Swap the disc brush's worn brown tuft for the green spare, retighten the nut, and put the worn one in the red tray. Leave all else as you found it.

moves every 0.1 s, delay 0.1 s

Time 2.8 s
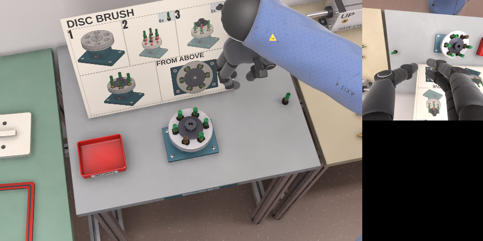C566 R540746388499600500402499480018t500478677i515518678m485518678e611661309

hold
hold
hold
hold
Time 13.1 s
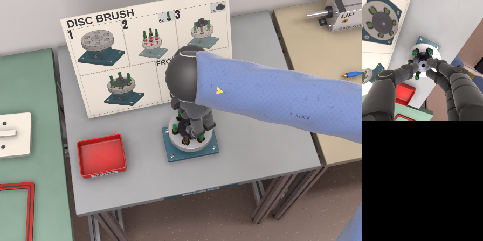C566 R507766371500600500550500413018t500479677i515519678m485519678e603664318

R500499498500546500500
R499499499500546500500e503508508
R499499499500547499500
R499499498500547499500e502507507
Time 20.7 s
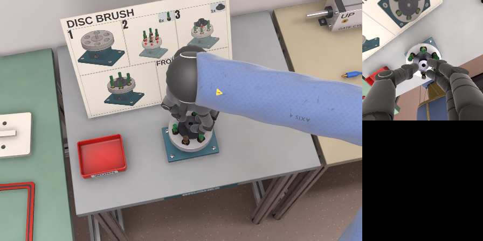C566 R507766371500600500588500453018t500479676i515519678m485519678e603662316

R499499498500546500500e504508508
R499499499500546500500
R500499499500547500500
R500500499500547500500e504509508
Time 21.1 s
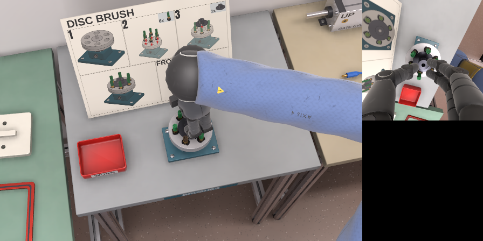C566 R507766371500600500536500407017t500479676i515519678m485519678e604665319

R499499498500546499500
R499498498500546499500e502507507
R499499498500547500500
R499499498500547500500e504508507
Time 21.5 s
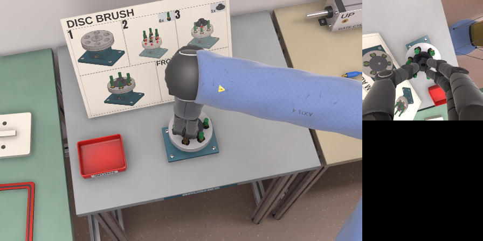C566 R507766371500600500466500406017t500479676i515519678m485519678e605668322

R500499499500546500500
R499498499500546500500e503507506
R499499499500546500500
R499499498500545499500e500503502
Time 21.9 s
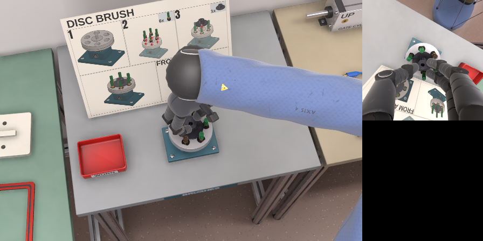C566 R507766371500600500412500452017t500479676i515519678m485519678e607671325

R499499498500544499500e497494494
R498498498500544500500e499496496
R499499498500545500500
R500500499500546500500e504508507
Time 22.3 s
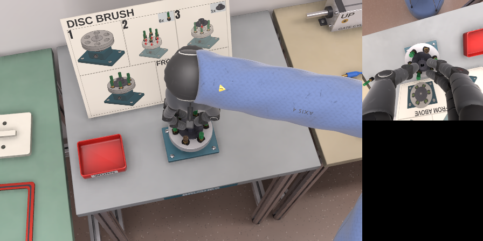C566 R507766370500600500402500518017t500479676i515519678m485519678e606670324

R499500500500545500500
R498500498501544500500e501502502
R498501498501542500500e497488489
R499501498500540500500e497490490
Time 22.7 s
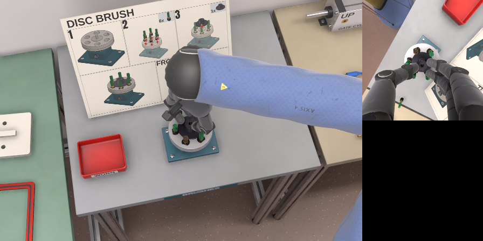C566 R507766371500600500436500577017t500479676i515519678m485519678e607672326

R499501498500532500500
R500501500500516500500
R500500500
hold
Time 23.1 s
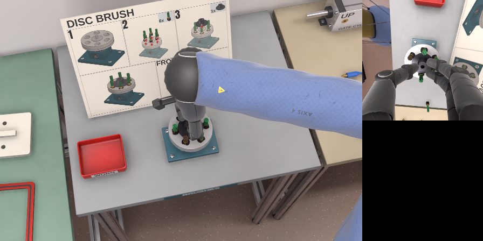C566 R507767370500600500475500597017t500479676i515519678m485519678e606669324

hold
hold
hold
R500499499
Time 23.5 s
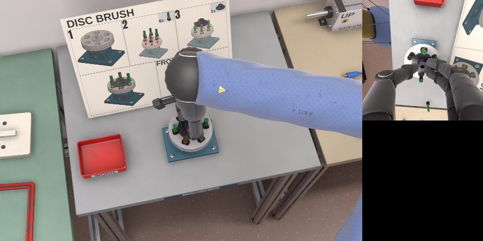C566 R507767370500600500475500597017t500479676i515519678m485519678e606670324

hold
hold
hold
Rt500505500i500495500m500495500
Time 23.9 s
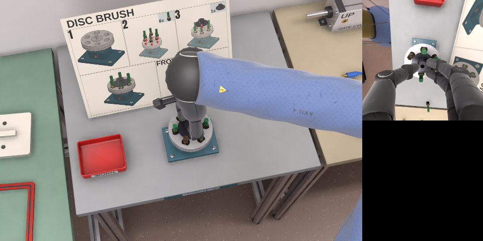C566 R507767370500600500475500597017t500479676i515519678m485519678e606670324

hold
R500500498500499500500t500505500i500495500m500495500
R500500499500498500500t500505500i500495500m500495500
R499500499500497500500t500505500i500495500m500499500
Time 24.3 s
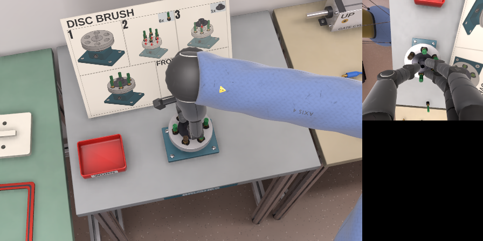C566 R507767370500600500475500597009t500483677i515514678m485515678e606670324

R499500499500494500500t500506500i500500499
R499501499500485500500t500506499i500500499m500500499e500498498
R499502499501474500500t500502499i500497499m500498499
R500502499501464500500t500511495i500489497m500490497
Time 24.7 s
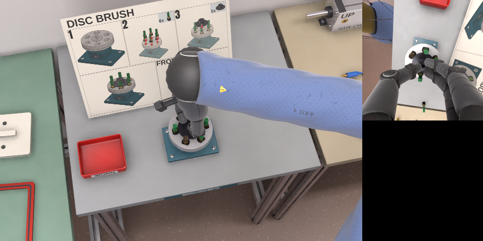C566 R507767370500600499463501593005t500487677i515514678m485515679e606669323

R500502500500457500500t500520489i500481492m500481492e499496496
R500502500500454500500t500528484i500475488m500475489
R500502500500453500500e498495494
R500502500500452500500
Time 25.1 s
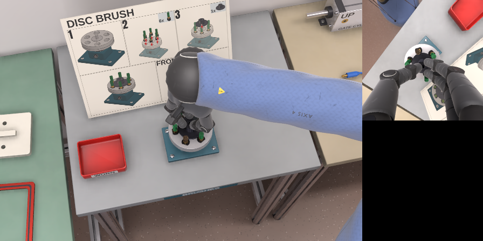C566 R507767370500600500416500555004t500487677i515512678m485514678e605666321

R500502500500453500500e498494494
R500502501501453500500
R500502501501452500500e498494494
R500502501500452500500
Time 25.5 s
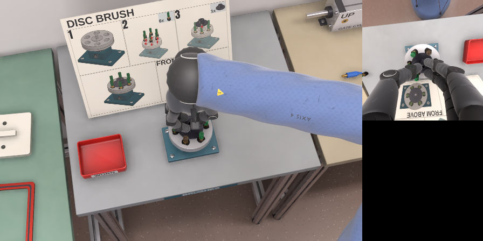C566 R507767370500600500401500486004t500487677i515512678m485514679e603663317

R499502501500451500500e496494494
R499502501500451500500
R498502501501451500500e495493493
R498502501501451500500
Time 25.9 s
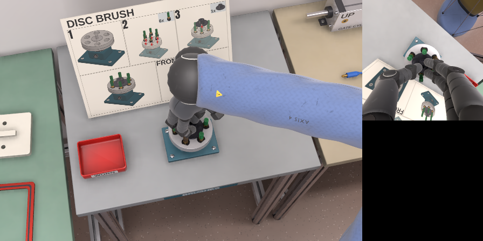C566 R507767370500600499436500423004t500488676i515513679m485515679e601660314

R498502501500451500500e495492493
R498502501500451500500
R498502500501451500500e495493492
R497502500501451501500e495492491
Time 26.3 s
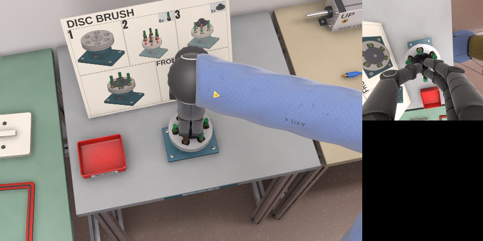C566 R507767371500600499504499400004t500488676i515513679m485515679e598655310

R497502499500450501500
R497502499500450500500e494493492
R497502499501451500500
R497502498501451501500e494493491
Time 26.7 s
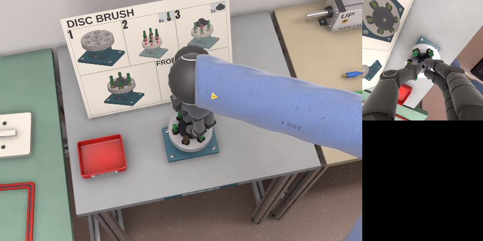C566 R507767371501600499571499430004t500488676i515513679m485515679e595651305

R498502498500451501500
R498502498500451501500
R498502498500451501500e493493491
R498502498500450501500
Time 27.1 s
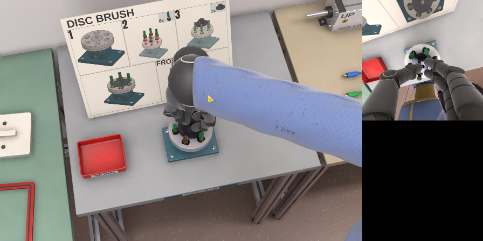C566 R507767371501600500600499496004t500488676i515513679m485515679e591647301

R498502497500450500500
R499502498500454500500
R499502498499462501500e510509510
R499502498499472501500e520517520
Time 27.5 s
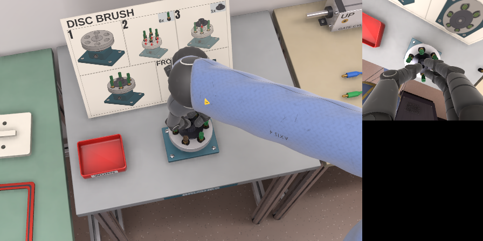C566 R507767371501600501577499563004t500488676i515512679m485515679e586643296

R500502498500486501500
R499502498500496500500
hold
hold
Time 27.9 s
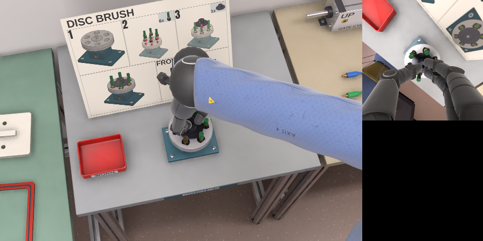C566 R507767371500600500559500581004t500487676i515512679m485514679e591647300

R499501498t500527485i500478489m500477489e507507508
R499500498500501500500t500516491i500487493m500486493e511510513
R499498498500510500500t500500498i500500498m500498498e517516519
R499497498500522500500t500492500i500507499m500504499e522525528
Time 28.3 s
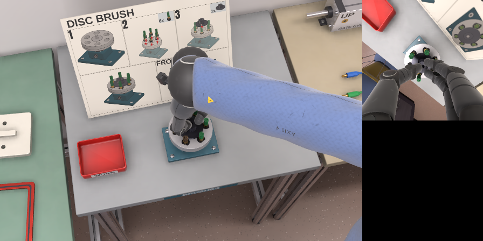C566 R507767371500600500559499581004t500487676i515512679m485515679e593649302

R499495498500535500500t500491501i500507500m500505500e521525527
R500495499500544500500i500507501e513517519
R499497499500548500500t500498500i500502500m500502500e507511513
R498498499500549500500
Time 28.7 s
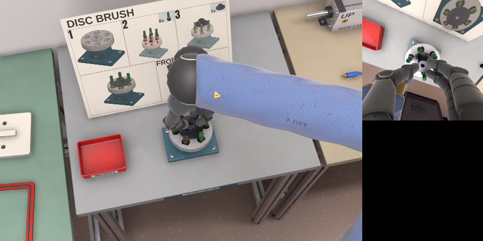C566 R507766371500600500590500543017t500479677i515519678m485519678e600657311

R499499499500549500500
R500500500500548500500e504509509
R500499499500548499500
R499498498500548499500
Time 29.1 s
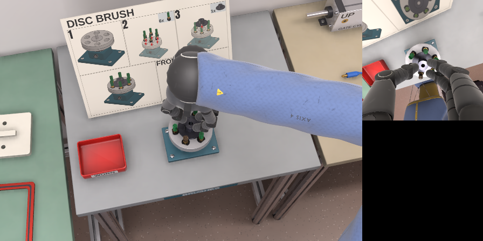C566 R507766371500600500595500470017t500480676i515519678m485519678e603661315

R499499499500547500500e505510509
R500500499500546500500
R500499499500547500500e504508508
R499499499500547500500
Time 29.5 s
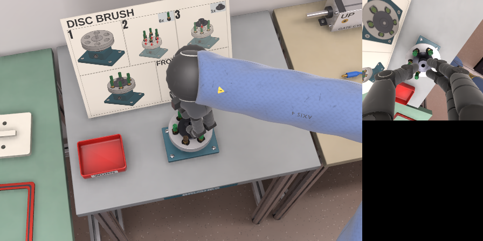C566 R507765371500600500552500414017t500480676i515519678m485519678e604665319

R499499498500546499500
R499499498500546499500e502508507
R499499499500547500500
R499498498500547500500e504508507
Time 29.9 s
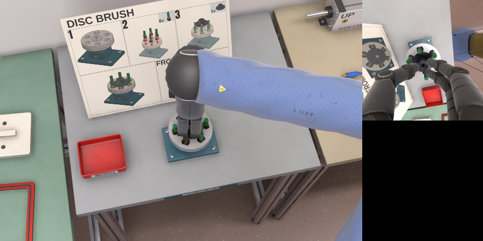C566 R507766371500600500483500401017t500480676i515519678m485519678e606668322

R500499498500546500500
R499499498500546499500e503507506
R499499499500547499500
R499499499500546500500e500500500
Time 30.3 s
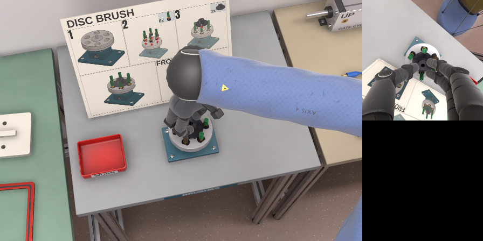C566 R507766370500600500422500437017t500480676i515519678m485519678e607671324

R499499499500544500500e499493493
R499498497500543500500
R499498498500544500500e503505504
R500499500500546500500
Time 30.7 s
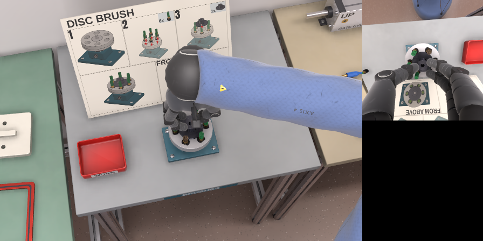C566 R507765370500600500400500501017t500480676i515519678m485519678e606670324

R499499499500546500500e502507506
R498500498500545499500e498496496
R498500498501544499500e498493494
R498500498501542500500e499493493
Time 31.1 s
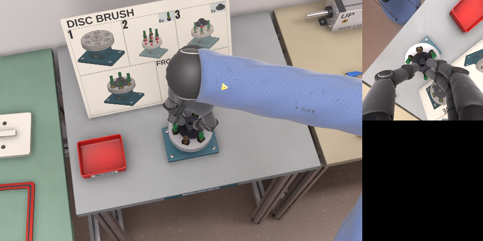C566 R507766370500600499424500565017t500480676i515519678m485519678e606670324

R500502499500540500500e498489488
R500502499500532500500e498492492
R499500499500516500500
R499499499
